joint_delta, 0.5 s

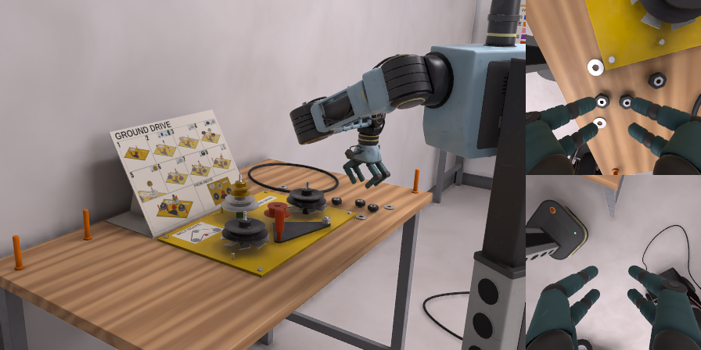R joints 92 92 -104 121 84 -80 70, 365 -391 165, 0 0 -100, 76 -65 0, 39, tips 19 -28 131, 19 28 131, -19 28 131, -19 -28 131. L joints 59 25 -80 95 -118 89 83, 433 52 79, -1 1 -100, 97 25 0, 37, tips 18 26 111, 19 -27 111, -19 -27 111, -19 26 111. Torso joints 780. Base. Camera -865 1004 608, 86 -41 -30, -42 -91 2

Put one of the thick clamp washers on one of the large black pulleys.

R500499500501500499502500i500500500m500500500r500499500 L479366458382461456483500t500500500i500500500m500499500r500500500
